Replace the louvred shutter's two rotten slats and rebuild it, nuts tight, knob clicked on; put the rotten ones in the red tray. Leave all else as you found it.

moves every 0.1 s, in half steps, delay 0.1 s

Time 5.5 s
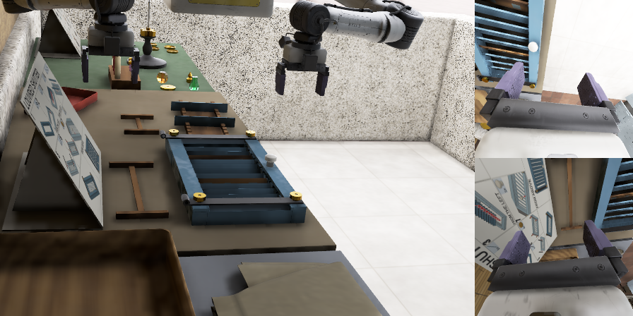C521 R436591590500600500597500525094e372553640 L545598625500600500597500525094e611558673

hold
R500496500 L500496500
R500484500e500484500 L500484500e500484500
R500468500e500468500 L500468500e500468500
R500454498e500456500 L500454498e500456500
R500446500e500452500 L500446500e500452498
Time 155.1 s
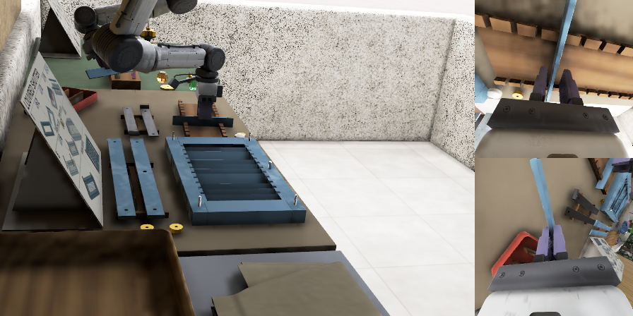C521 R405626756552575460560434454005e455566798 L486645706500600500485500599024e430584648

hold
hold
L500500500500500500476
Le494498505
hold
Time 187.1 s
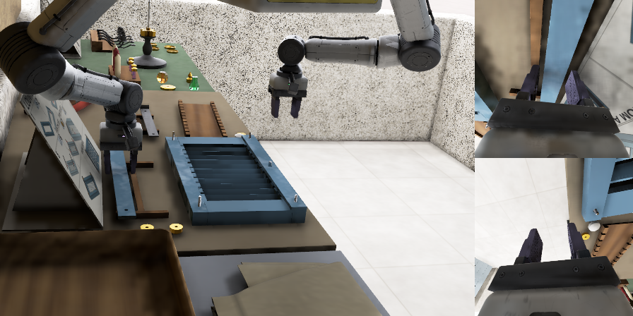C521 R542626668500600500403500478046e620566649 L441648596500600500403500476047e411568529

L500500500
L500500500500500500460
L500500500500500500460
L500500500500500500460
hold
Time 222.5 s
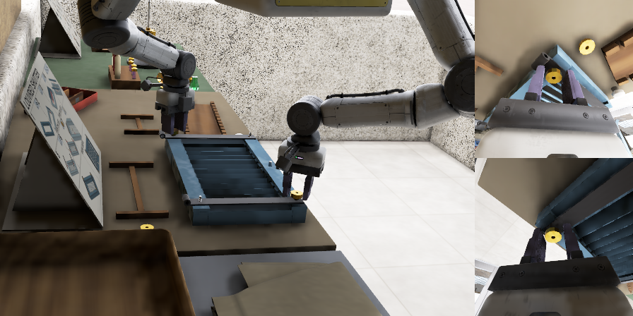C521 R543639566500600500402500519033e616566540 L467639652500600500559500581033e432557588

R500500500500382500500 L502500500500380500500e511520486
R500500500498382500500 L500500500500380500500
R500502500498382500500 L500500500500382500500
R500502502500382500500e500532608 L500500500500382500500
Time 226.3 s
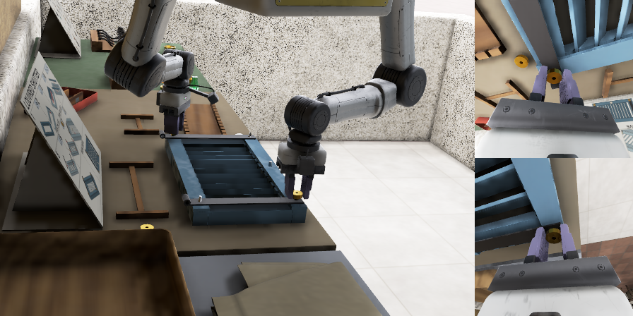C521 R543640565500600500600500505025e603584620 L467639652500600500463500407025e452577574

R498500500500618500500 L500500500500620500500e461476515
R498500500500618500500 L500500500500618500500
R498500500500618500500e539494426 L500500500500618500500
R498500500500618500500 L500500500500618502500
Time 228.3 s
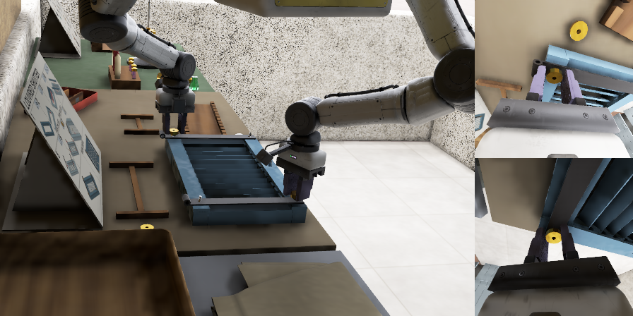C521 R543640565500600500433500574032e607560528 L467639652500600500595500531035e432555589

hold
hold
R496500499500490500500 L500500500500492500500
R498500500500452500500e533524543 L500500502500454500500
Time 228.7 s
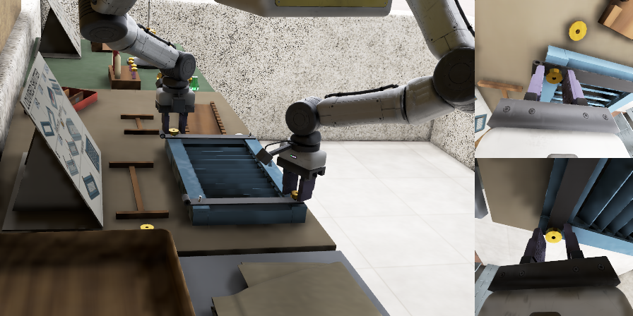C521 R543640565500600500432500574034e608560528 L467639652500600500595500531034e432555589

R500500500500410500500 L500500500500410500500
R502500502500386500500 L502500500500386500500e506516489
R500500500500382500500 L500500500500382500500
R498500500500382500500e540546611 L498500502500380500500
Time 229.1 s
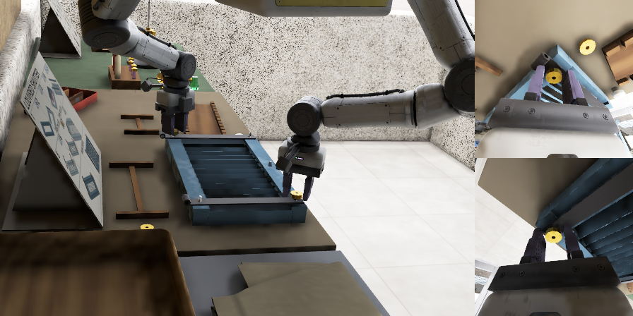C521 R543640565500600501402500519034e616566541 L468639652500600500559500581034e432557588

R500502500498382500500 L498500500500380500500
R500502500498382500500 L502500500500382500500
R500500500498380500500 L500500500500382500500
R500500500500380500500 L500500500500380500500
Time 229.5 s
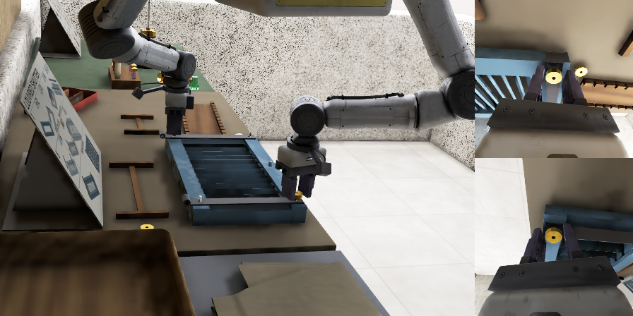C521 R543640565500600500420500439034e623575563 L468639652500600500479500598034e435562584

R500500502500382500500e494528605 L500502500500380500500e515522485
R500500500500382500500 L500500500500382500500
R498500500498382500500 L500500500500382500500
R498500500498382500500 L500500498500382500500
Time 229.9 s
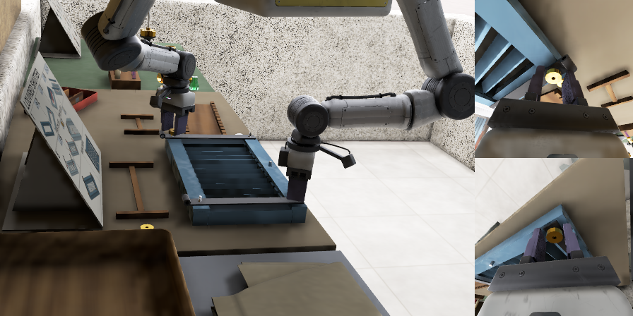C521 R543640565500600500504500400034e621581588 L467639652500600500408500539034e439568580

R500500500500382500500 L502502498500380500500
R500500500500382500500 L500500502500382500500e523520484
R500500500500382500500 L500500500500382500500
R498500500500382500500e452508582 L498500500502382500500
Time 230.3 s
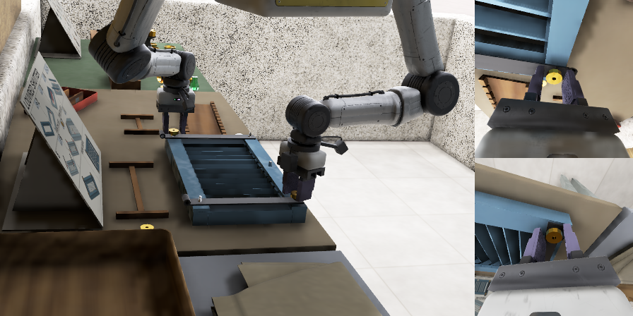C521 R543640565500600500570500429034e616583601 L468639652500600500406500467034e443572577

R500500500500382500500 L502500500500380500500
R500500500498382498500 L502500500500380500500
R500500500498382498500 L500500500500382500500
R498500500500382500500 L500500498500382500500e535518488
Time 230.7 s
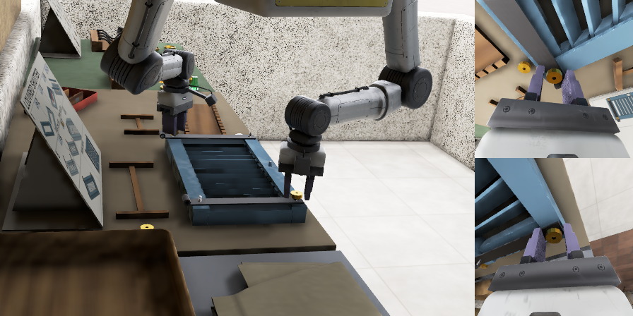C521 R543640566500600500600500505034e606584617 L468639652500600500462500407034e450576574

R498500500500382500500 L500500500500382500500
R500500500500382500500 L500500502500382500500
R500500500498382500500 L500500500500380500500
R500500500498382500500 L500500498500380502500e544512492
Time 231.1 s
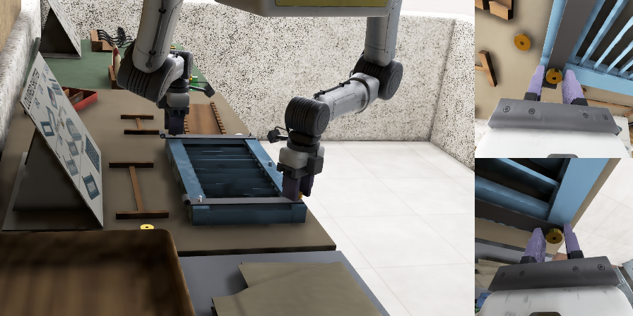C521 R543640565500600501562500578034e592584630 L467639652501600500544499410034e458580572

R498500500500390500488 L500500498500390502488
R498500500500428500500 L500500500500428502500
hold
hold
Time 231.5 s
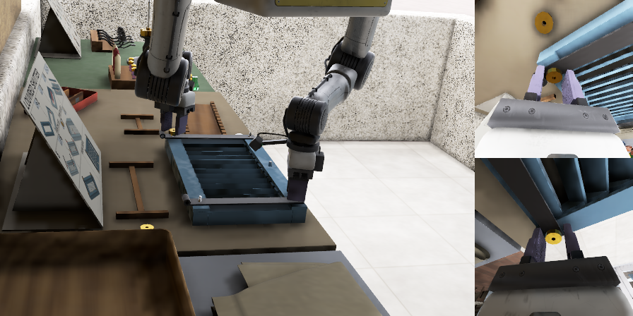C521 R543640565500600500504500600034e576581639 L467639652500600500589500454033e466582571

R500500500500500500500
L500500500
hold
hold
R500500500500548500500 L500500500500546500500
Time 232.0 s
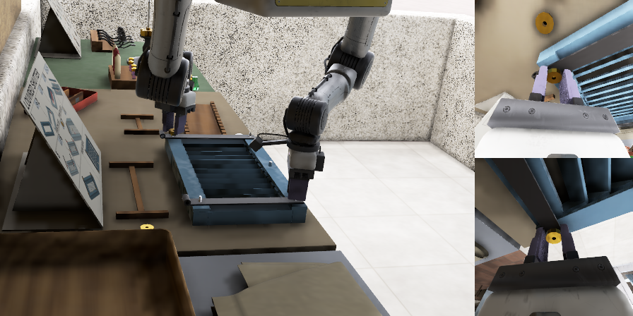C521 R543640565500600500504500600025e576580639 L467639652500600500589500454025e467582572

R500500500500594500500 L500500500500594500500
R500500500500618500500 L500500500500618500500e448488504
R500500500500618500500 L500500500500618500500
R500500500500620500500 L500500500500618500500
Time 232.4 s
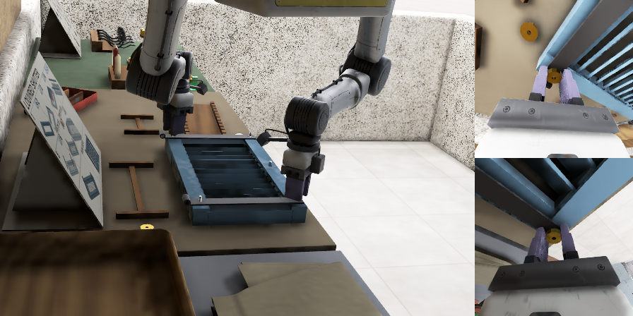C521 R543640565500600500553500585025e588583633 L467639652500600500554500416025e460581572

R500500500500620500500 L500500500500620500500
R498500500500618500500 L500500500500620500500e455480512
R498500500500618500500 L500500500500618500500
R498500500500620500500 L500500498500618500500
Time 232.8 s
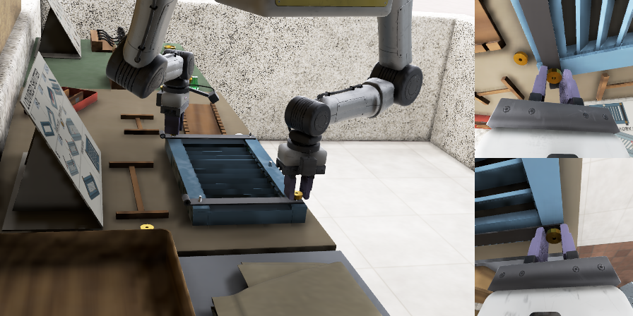C521 R543640565500600500599500516025e603584620 L467639652500600500473500404025e451577574

R498500500500618500500 L500500498500618500500
R498500500500618500500e542494429 L500500498498620500500
R498500500500620500500 L500500498498620502500
R498500500500618500500 L500500498500618502500
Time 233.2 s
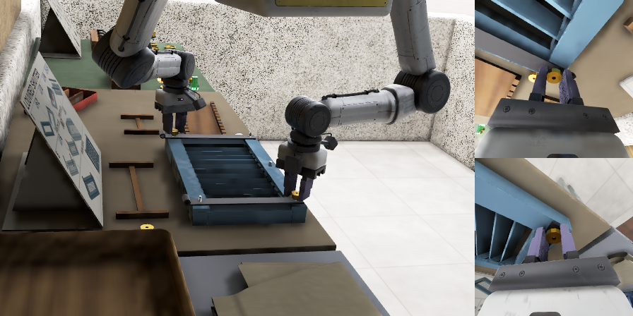C521 R544640565500600500577500437025e614584605 L467639653500600501410501457025e444573576

R498500500500618500500 L500500498500618500500e470474519
R496500501500618500500 L500500498500620500500
R496500501500618500500 L500500498500620502500
R496500501500618500500 L500500498500618502500
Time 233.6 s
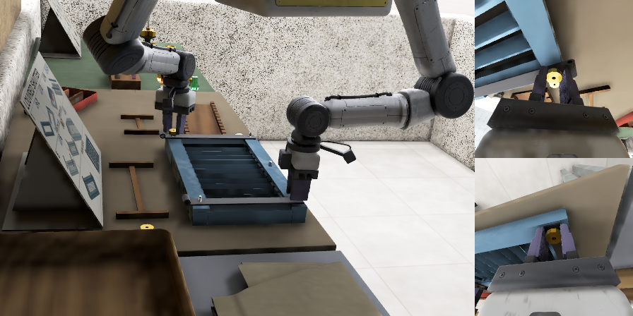C521 R544640565500600500504500400025e621581588 L468639652500600501408500539025e439568580

R498500502500618502500e509476408 L500500498500618502500
R498500502502620502500 L498500500500618500500
R497500504502620500500 L498500500500620502500
R497500504500618500500e485468397 L498500500500620502500
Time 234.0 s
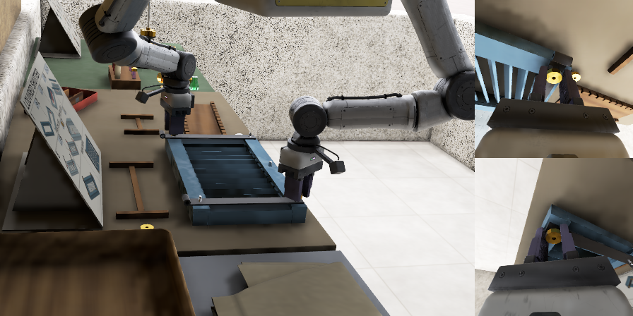C521 R544640565500600500421500439025e623575563 L468639652501600500478500597025e435562584

R497500504500618500500 L498500500500620502500
R497500504500618500500 L500500500500618502500
R497500504500620500500e457456396 L500500500500618502500
R499500504502618500500 L500500500500618502500
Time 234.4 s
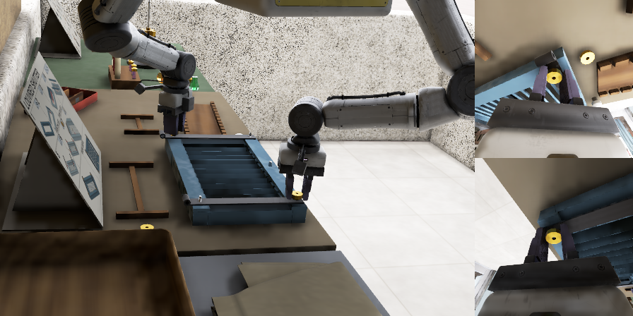C521 R543640565500600499400500508025e619569546 L468639652500600501549499587025e433558587

R499500504502610498510e440456411 L500500500498612502510e492474519
R499500504500572498508 L500500500498574500508
R500500502500530500500
hold
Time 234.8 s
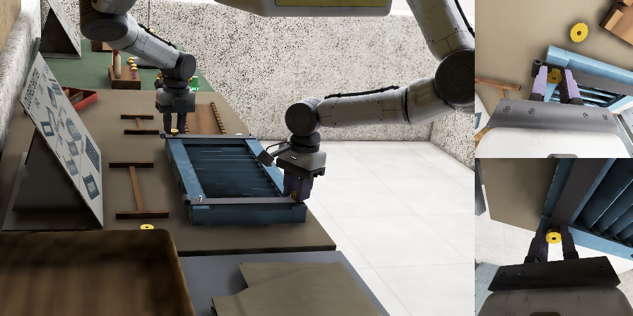C521 R543640565500600500431500572027e608560529 L468639652500600500595500532025e432554590

R498498498
hold
R498500500500490500500 L500498502502492502500
R498500500500452500500 L500498502502454500500
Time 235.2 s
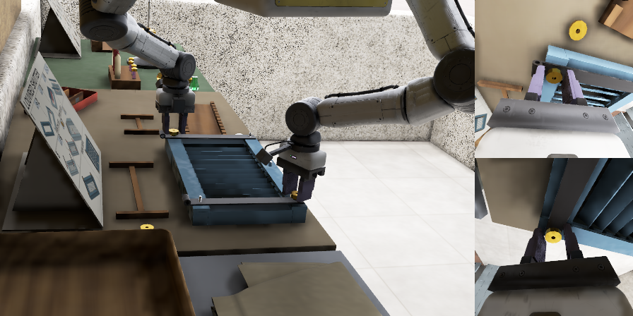C521 R543640566500600500433500574033e608560529 L467639652500600500595500531033e432554590

R498500500500410500500e553538575 L500500500500410500500
R500500502500386500500 L500500500500386500500
R502500502500382500500 L502500500500382500500
R500500500500380500500e542546610 L500500500500380500500
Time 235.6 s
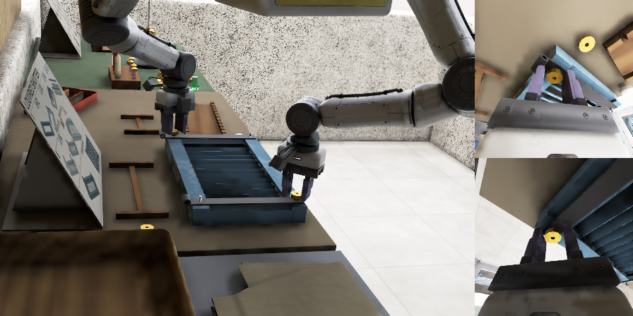C521 R543640566500600500405500530033e616566541 L468639652500600500567500574033e433557588

R500500498500380500500 L498502500500380500500
R502502500498382500500 L500500502500382500500e509520485
R500500500498382500500 L500500500500382500500
R498500500500382500500 L500500500500380500500
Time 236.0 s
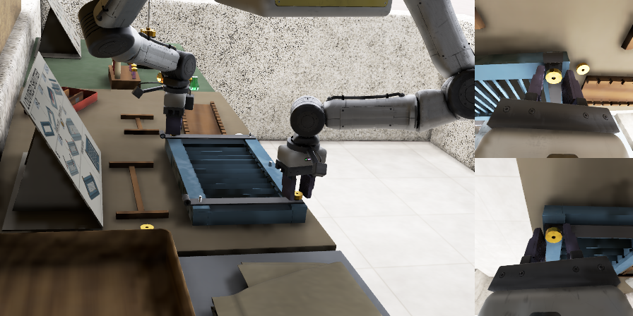C521 R543640565500600500415500448033e623575563 L468639652500600500489500599033e435562585

R498500500500382500500e492526604 L500502498500380500500
R500502500498382500500 L500500500500380500500
R500500502498382500500 L500500502502382500500
R500500500500382500500 L502500500500382500500
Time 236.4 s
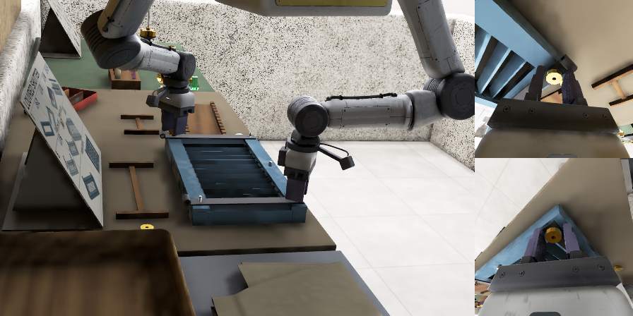C521 R543640565500600500482500402033e622580584 L467639652500600500418500557033e438566581

R500500498500382500500 L502500498500382500500e519522485
R500500500500382500500 L500500500500380500500
R498500502500382500500 L498500502500382500500
R498500500498382500500 L500500500500382500500
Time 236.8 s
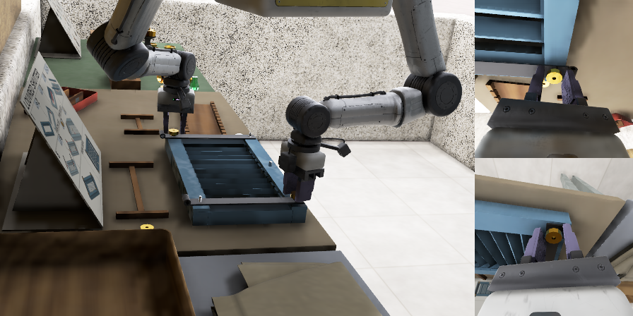C521 R543640565500600501562501421033e616583601 L468639652500600500403500477033e442571578

R500500498498382498500 L502500498500382500500
R500500500500380500500e443502577 L500500500502380500500
R498500500500380500500 L500500500500380500500
R498500502500382500500 L500500500500382500500e534516490
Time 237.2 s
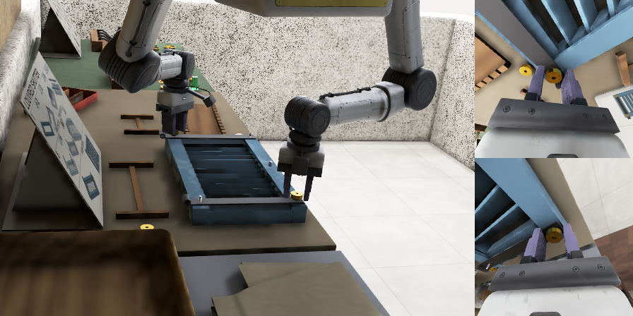C521 R543640565500600500600500505033e603584621 L467639652500600500462500407033e452577574

R500500500500382500500 L500500500500382500500
R500500500500382500500 L500500500500380500500
R500500500498382500500 L500500498500382500500
R500500500498382498500 L500500498500382502500e544512494
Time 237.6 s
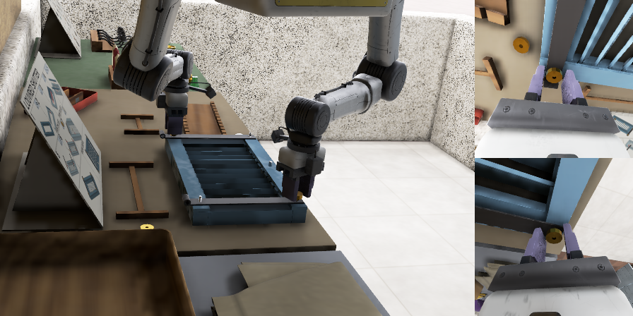C521 R543640565499600500562500578033e588583633 L468639652501600500545500410033e460581572

R500500500500390498488 L500500500500390502488
R498500500500430500500 L500500500500428500500
R500500500500472500500 L502502498500472500500
L502500500
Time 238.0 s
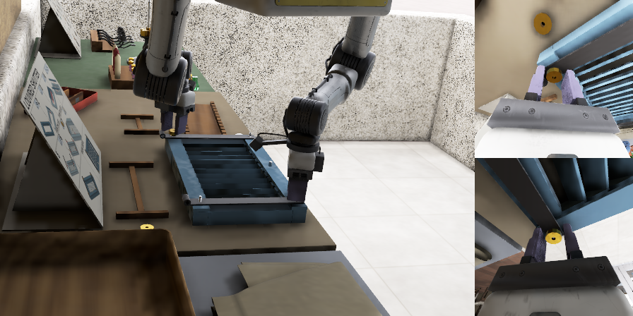C521 R543640566500600500506500600033e576580639 L467639652500600500588500453033e466582571

hold
L500500500500500500500
hold
hold
R500500500500548500500 L500500502500548500500
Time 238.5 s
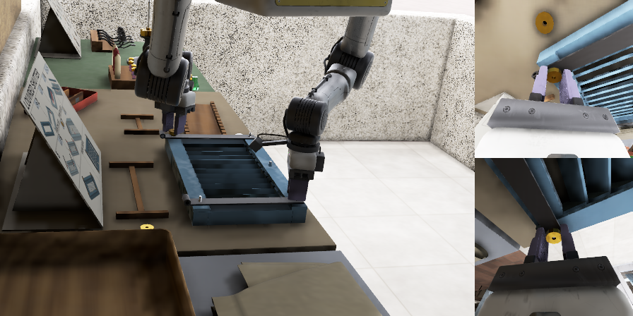C521 R543640565500600500504500600025e576580639 L467639652500600500589500454024e466582571

R500500500500594500500 L500500502500594500500e458492504
R500500500500618500500 L500500500500618500500
R500500500500620500500 L500500500500620500500
R500500500500620500500 L502500500500620500500
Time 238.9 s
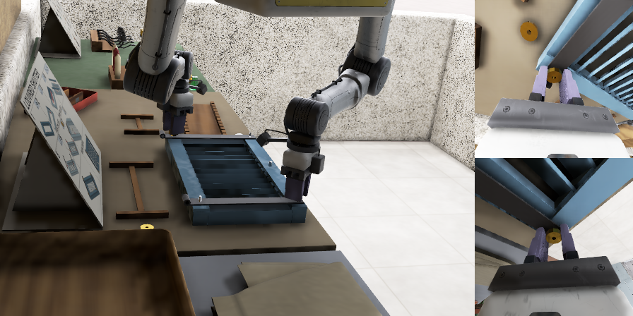C521 R543640565500600500553500585024e588583633 L467639652500600500554500416024e460581572

R500500500500620500500 L502500500500620500500e453480509
R498500500500618500500 L502500500500618500500
R498500500500618500500 L500500498500618500500
R498500500500620500500 L500500498500620500500
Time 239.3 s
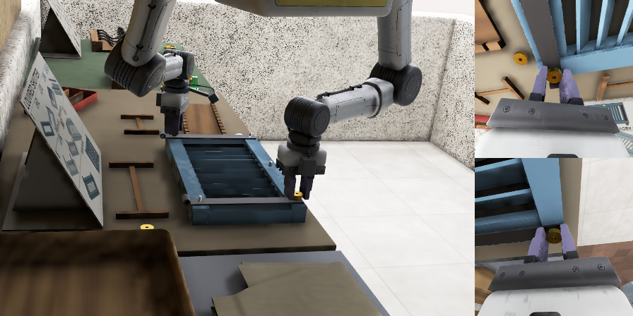C521 R543640565500600500600500506024e606584617 L467639653500600500463500407024e449576575

R498500500500618500500 L500500498500620500500
R498500500500618500500e544494431 L500500498498618500500e466474518
R498500500500618500500 L500500498498618500500
R498500500500618500500 L500500498500618502500
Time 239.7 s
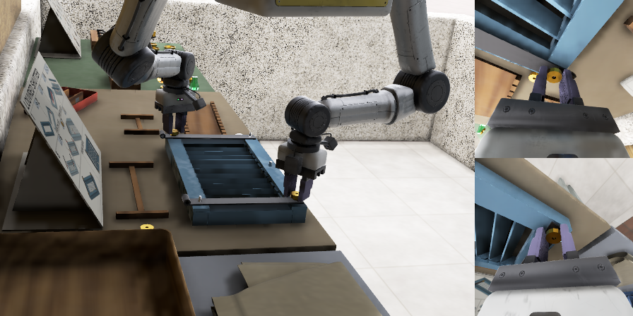C521 R544640565500600500577500437024e614584606 L468639653500600501410500457024e444573577

R498500502500618500500 L500500498500618502500
R498500502500620500500 L498500498500620502500
R498500502500620500500 L498500498498620502500
R498500502500618500500e515480409 L498500498498618502500e478472520
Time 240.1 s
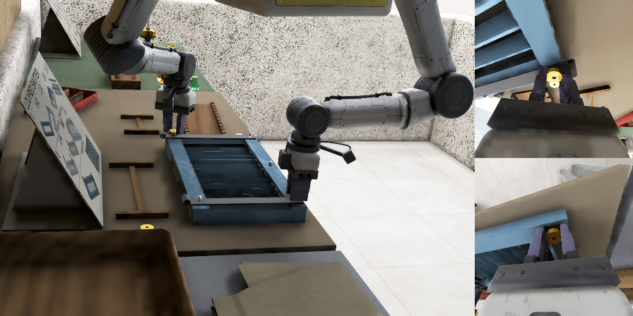C521 R544640565500600500504500400024e621581588 L468639653500600501408500539024e439568580

R498500502500618500500 L498500498500620502500
R498500502500618500500 L498500498500620500500
R497500504500620500500e495470399 L498500498500620500500
R497500504500620500500 L498500498500618502500
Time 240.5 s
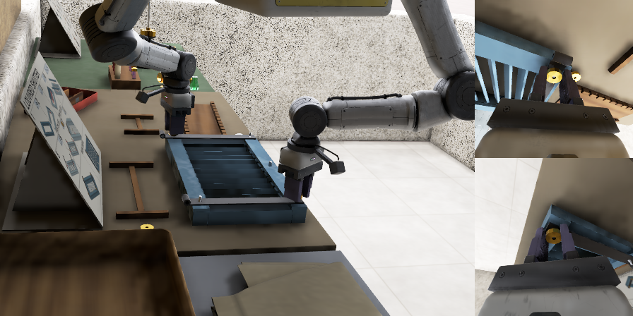C521 R544640565500600500428500431024e623576568 L468639653500600500468500595024e435563584

R497500504502618500500 L498500500500618502500
R497500504502618500500e467460396 L498500500500618502500
R497500504500618500500 L498500500500620502500
R499500504500620500500 L498500500500620502500
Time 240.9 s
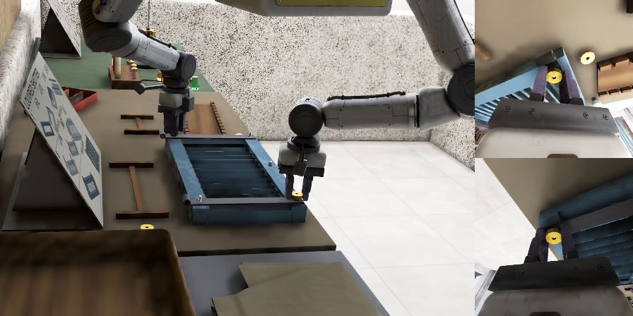C521 R543640565500600500400500508024e619569547 L468639652500600500549500587024e433558587

R499500504500610498510e440456407 L498500500500612500510
R500500502500572498509 L498500502500572500509
L500500502500528502500
L500498502500504502500
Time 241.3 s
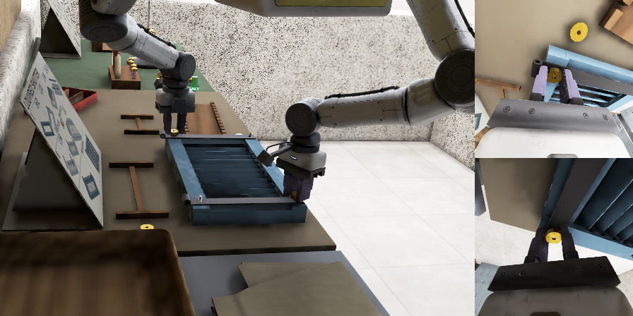C521 R543640565500600500431500572028e608560529 L468639652501600500595499532024e432554590

hold
hold
R500500500500492500500 L500500500500492500500
R500500500500452500500 L500500500500452500500e502504498
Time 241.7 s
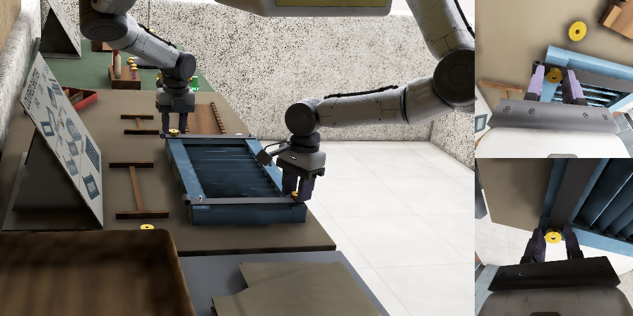C521 R543640565500600500432500573033e608560529 L467639652500600500595500530033e432554590

R498500500500408500500 L500500500500408500500
R500500502500384500500e560550601 L502500502500384500500
R500500502500380500500 L500502500500380500500
R502500500500380500500 L500500500500380500500
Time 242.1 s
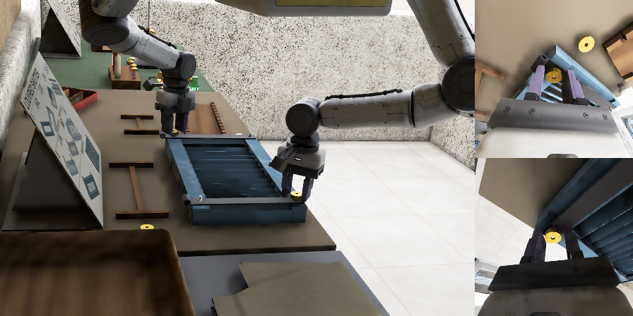C521 R543640565500600500404500529033e616567541 L468639652500600500567500575033e432556588

R500500500498380500500e530540612 L498500500500380500500
R500500500498380500500 L500500500500380500500
R500500502498380500500 L500500500500380500500
R500500498498380500500 L500500500500378500500e511522484
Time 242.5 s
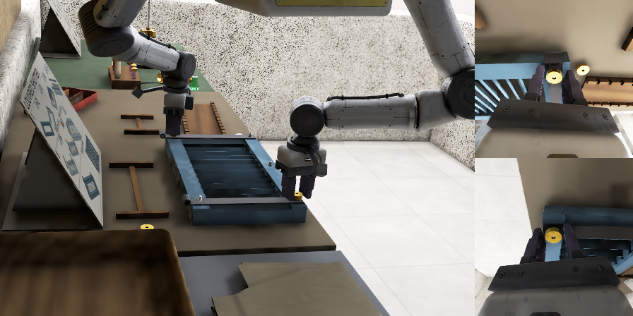C521 R543640566500600501416500446033e623575564 L467639652500600500488500599033e435561585

R500500498500380500500 L500502498500378500500
R498500500500380500500e484524603 L500500500502380500500
R498500502500380500500 L502500500502380500500
R500502502498382500500 L500500500500380500500
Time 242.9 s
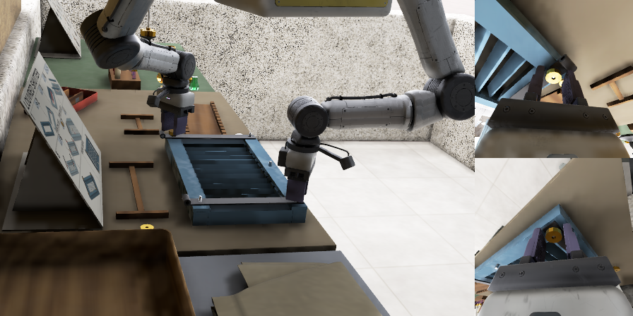C521 R543640565500600501486501401033e622581584 L467639652500600500417500555033e438566581

R500502500498382500500 L500500500500380500500
R500500498500380500500 L500500500500380500500e523522486
R498500500500380500500 L500500500500380500500
R498500500500380500500 L500500500500380500500
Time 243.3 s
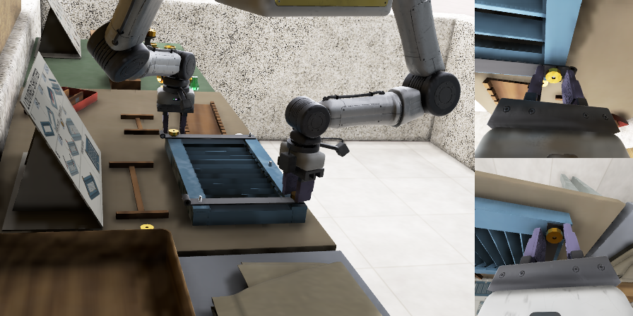C521 R543640565500600500565500424034e615584602 L468639652500600500404500473033e443572577

R500500500498380500500 L502500500500380500500
R502500498498380500500e441500576 L502500500500380500500
R500500500500380500500 L500502500500378500500
R498500502500380500500 L498500500502380500500e535518488
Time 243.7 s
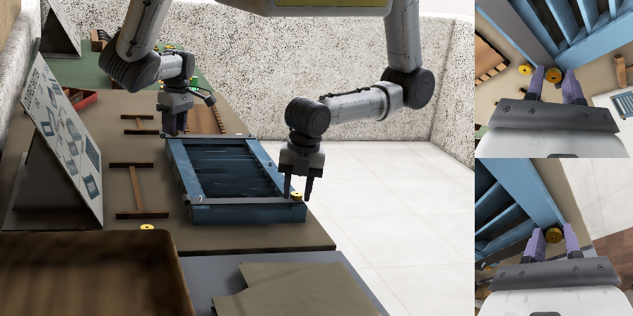C521 R544640565500600500600500499033e605584618 L468639652500600500457500410033e450576575

R498500500500388500467 L500500498500388500467
R500500500500428500500 L500500500500426500500
R500500500500472500500
hold
